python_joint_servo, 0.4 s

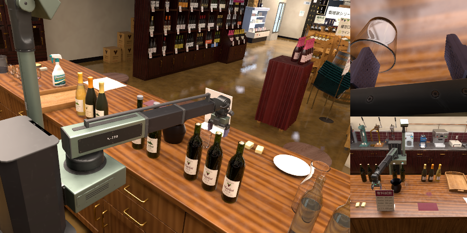R joints 12 193 194 0 -90 -12, 820 -161 122, 0 0 -100, 0 -100 0, 94. Torso joints 695. Base. Camera -444 -789 852, 72 54 -43, 63 -77 9
arm.servo_j([0.206, 0.193, 0.194, 0.000, -1.570, -0.206])
arm.gripper.move(0.094)
torso.move(0.695)
base.move(0.000, 0.000, 0.000)

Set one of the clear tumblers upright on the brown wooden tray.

arm.servo_j([0.154, 0.183, 0.183, 0.000, -1.570, -0.154])
